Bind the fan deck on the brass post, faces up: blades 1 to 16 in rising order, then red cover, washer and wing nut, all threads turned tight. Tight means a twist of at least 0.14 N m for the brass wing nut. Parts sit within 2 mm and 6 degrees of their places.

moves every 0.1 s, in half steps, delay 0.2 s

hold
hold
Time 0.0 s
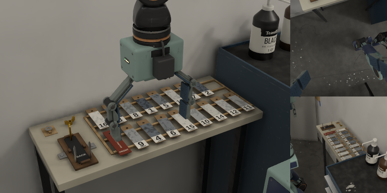C531 R501612404500600499587501549138e584516413

hold
Re498500511
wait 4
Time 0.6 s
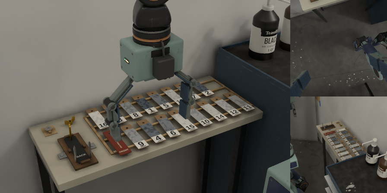C531 R501612404500600499587501549138e584516415

hold
hold
B504505500
B511512500
B518519500
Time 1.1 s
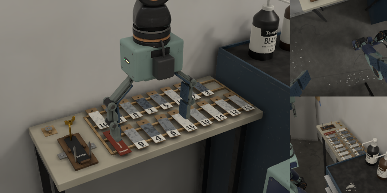C531 R501612404500600499587501549138e583516415

B524525499
B528529499
B530532500
B530532500
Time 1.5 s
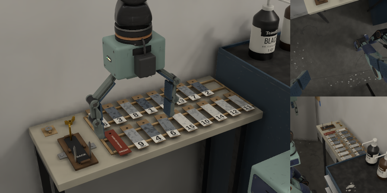C531 R486612408499600499587501549138e570516418

B528530500
B525526499
B520521499
B513514500
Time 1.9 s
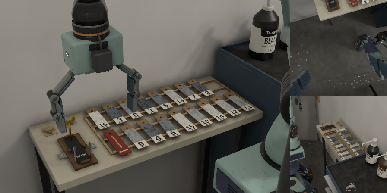C531 R470612412500600499587501549138e552516423

B506507500
hold
hold
hold
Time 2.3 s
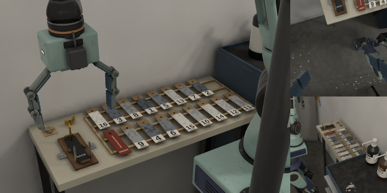C531 R463612414500600499587500548138e547516424

hold
R504506520500500500460
R510512540500500500460
R517518565500500500460
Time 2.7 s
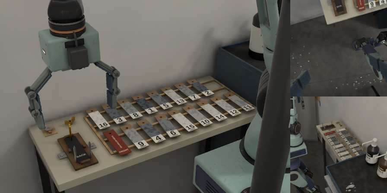C531 R464612414500600499587501549138e547516424

R523522583500500500460
R525524596500500500460
R527526600500500500460
R527528600501500498460
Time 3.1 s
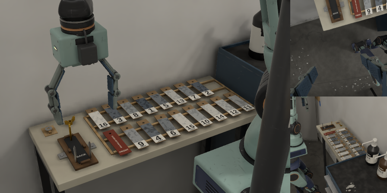C531 R468617430499600499587501549095e550515426

R527528600501500498471
R526526599
R527526600
R526528602
